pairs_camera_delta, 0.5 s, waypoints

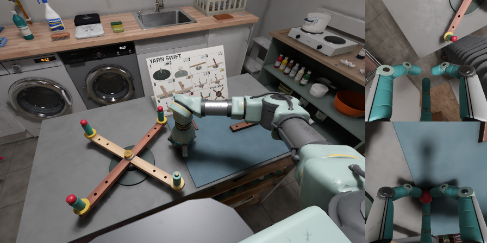R 2 115 749, 0 68 73, 93 28 -25, 19, tips 0 -18 132, 15 8 132, -15 9 132. L -426 131 343, 0 68 73, 92 -28 26, 22, tips 0 19 133, 17 -10 133, -16 -9 133. Base. Head -21 47. Camera 636, 0 -68 -73

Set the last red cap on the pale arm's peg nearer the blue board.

R: position x=-1 y=-22 z=-36 grip=-15 thumb thumb_x=+0 thumb_y=+3 thumb_z=-2 index index_x=-6 index_y=-3 index_z=-3 middle middle_x=+6 middle_y=-3 middle_z=-4 | L: rotation rx=+0.0 ry=-0.1 rz=+0.1 grip=+1 thumb thumb_x=+0 thumb_y=+1 thumb_z=+0 index index_x=+0 index_y=+0 index_z=+0 middle middle_x=+0 middle_y=-1 middle_z=+0 | base forward=+0 left=+0 turn_left=+0.0
